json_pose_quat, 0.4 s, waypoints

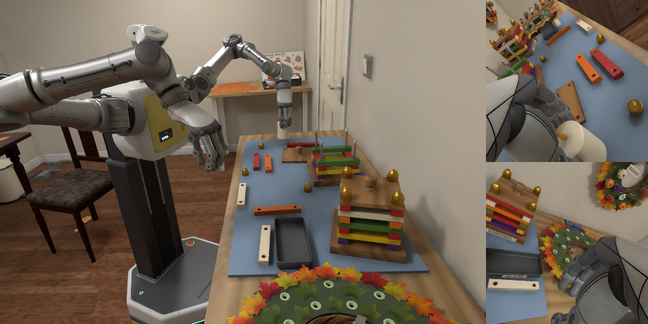R 544 -342 260, 0 0 -100, 98 -18 0, 30, tips 15 27 134, 25 73 135, 7 74 135, -11 74 132. L 434 387 113, 0 0 -100, -46 89 0, 43, tips 14 -20 134, 25 -78 136, 7 -80 135, -11 -74 132. Base. Camera 954 -881 558, -46 78 -42, 88 47 -8
{"right": {"position": [0.544, -0.342, 0.260], "rotation": [0.002, 0.767, 0.642, 0.000], "gripper": 0.030, "thumb": [0.015, 0.027, 0.134], "index": [0.025, 0.073, 0.135], "middle": [0.007, 0.074, 0.135], "ring": [-0.011, 0.074, 0.132]}, "left": {"position": [0.434, 0.387, 0.113], "rotation": [0.002, -0.239, 0.971, 0.002], "gripper": 0.043, "thumb": [0.014, -0.020, 0.134], "index": [0.025, -0.078, 0.136], "middle": [0.007, -0.080, 0.135], "ring": [-0.011, -0.074, 0.132]}, "base": [0.000, 0.000, 0.000]}

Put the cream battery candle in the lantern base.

{"right": {"position": [0.544, -0.343, 0.260], "gripper": 0.029, "middle": [0.007, 0.073, 0.135]}, "left": {"position": [0.485, 0.347, 0.166], "rotation": [-0.002, -0.365, 0.931, 0.000], "gripper": 0.028, "thumb": [0.015, -0.037, 0.131], "index": [0.024, -0.068, 0.134], "middle": [0.007, -0.073, 0.134], "ring": [-0.011, -0.073, 0.132]}}
